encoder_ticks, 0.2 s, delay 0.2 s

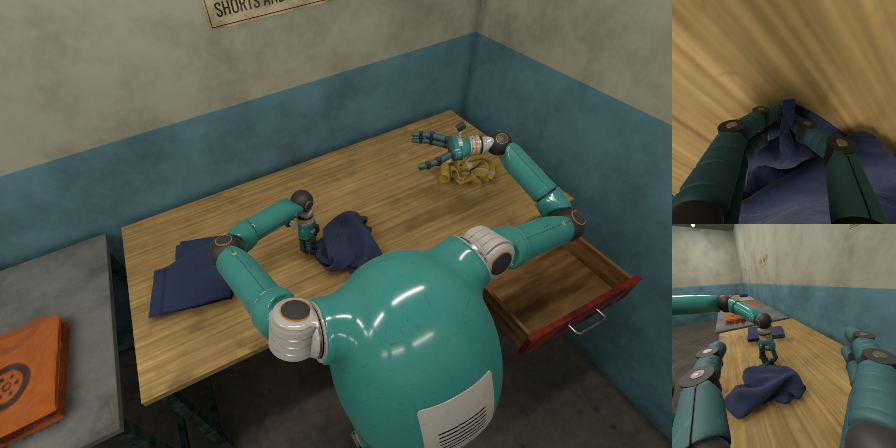R joints 5 73 34 109 149 -58 30, 429 -323 1148, 44 90 -5, 90 -44 0, 126, tips 0 -75 146, 12 74 147, -12 74 147. L joints 95 39 -79 87 -96 81 24, 507 52 819, 0 0 -100, 71 -70 -1, 2, tips 0 12 147, 12 -7 148, -12 -8 148. Torso joints 440. Base. Camera -338 269 1871, 63 -24 -73, -43 -90 -8
2102,2873,2435,3285,3749,1386,2389,126,0,-75,146,12,74,147,-12,74,147,3130,2488,1151,3036,958,2967,2319,2,0,12,147,12,-7,148,-12,-8,148,440,0,0,2048

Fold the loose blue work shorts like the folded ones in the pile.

2102,2873,2435,3286,3749,1386,2389,126,0,-75,146,12,74,147,-12,74,147,3134,2489,1153,3037,961,2971,2320,0,0,-15,132,12,15,137,-12,13,137,440,0,0,2048
